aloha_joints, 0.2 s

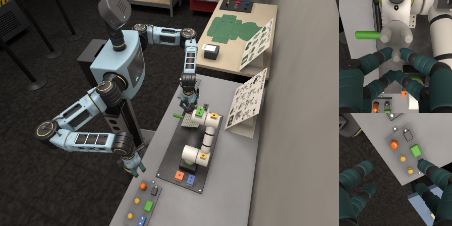R joints 97 131 -94 137 -92 95 -134, 219 -460 1075, 0 0 -100, 76 -64 0, 58, tips 18 -37 131, 19 37 131, -19 37 131, -19 -37 131. L joints 86 11 -96 96 -95 84 76, 396 -38 1014, 1 1 -100, 99 -16 1, 5, tips 18 11 130, 19 -10 130, -19 -5 129, -19 5 130. Torso joints 805. Base. Camera 486 -736 1896, -17 58 -80, 98 21 -6
[1.499, 0.196, -1.677, 1.683, -1.661, 1.463, 1.330, 0.04, 0.018, 0.011, 0.130, 0.019, -0.010, 0.130, -0.019, -0.005, 0.129, -0.019, 0.005, 0.130, 1.700, 2.288, -1.636, 2.386, -1.603, 1.650, -2.342, 0.52, 0.018, -0.037, 0.131, 0.019, 0.037, 0.131, -0.019, 0.037, 0.131, -0.019, -0.037, 0.131, 0.805, 0.000, 0.000, 0.000]

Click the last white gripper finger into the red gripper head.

[1.484, 0.192, -1.692, 1.669, -1.675, 1.446, 1.324, 0.00, 0.018, -0.011, 0.118, 0.019, 0.024, 0.106, -0.019, 0.026, 0.107, -0.019, -0.027, 0.107, 1.700, 2.281, -1.635, 2.382, -1.602, 1.651, -2.339, 0.52, 0.018, -0.038, 0.131, 0.019, 0.037, 0.131, -0.019, 0.038, 0.131, -0.019, -0.038, 0.131, 0.805, 0.000, 0.000, 0.000]
